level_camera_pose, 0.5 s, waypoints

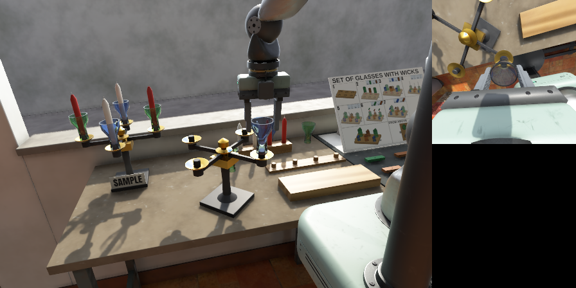R 94 229 621, -2 100 2, 100 2 1, 54. Base. Camera 488, -3 40 92, 100 7 0
R524557405498600502600502501054 B500500500

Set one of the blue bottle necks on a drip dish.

R524560405498600502600502501051
